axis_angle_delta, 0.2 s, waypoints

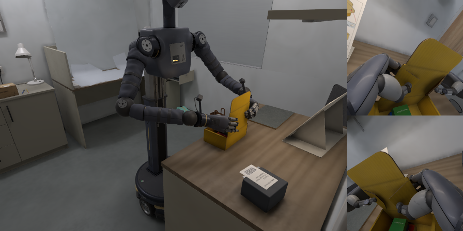R 546 -61 974, 6 94 -34, 99 -1 14, 23, tips 15 26 123, 21 64 124, 4 63 124, -12 61 122, -28 90 109. L 549 59 977, 4 -94 -33, -99 1 -15, 3, tips 16 -37 121, 19 -55 124, 5 -54 123, -12 -53 121, -28 -55 109. Base. Camera 1002 -909 1442, -64 63 -43, 70 71 -1

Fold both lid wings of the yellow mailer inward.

right position: 0.1 0.0 0.0; rotation: -0.20 -0.12 -0.97 0.1; gripper: 1.7; thumb: 0.0 0.3 -0.1; index: 0.0 -0.2 0.0; middle: 0.0 0.0 0.0; ring: 0.0 -0.1 0.0; little: 0.0 0.0 0.0
left position: -0.1 0.1 -0.2; rotation: 0.85 0.28 0.44 0.1; gripper: 0.0; thumb: 0.3 -2.8 -1.4; index: 0.1 2.7 -1.2; middle: 0.1 1.4 -0.5; ring: 0.1 0.3 -0.2; little: 0.0 0.6 0.0
base: 0.1 0.0 0.0
